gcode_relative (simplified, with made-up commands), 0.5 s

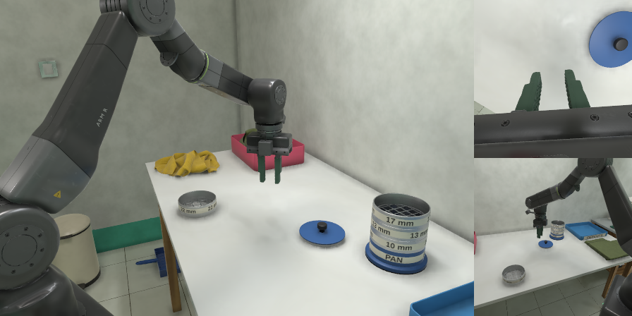R 658 -59 155, 0 -1 -100, 33 -94 0, 30. Base. Camera -54 -565 520, 71 62 -33, 64 -76 -5

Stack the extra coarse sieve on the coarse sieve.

G91 G1 X-21.5 Y119.0 Z-23.7
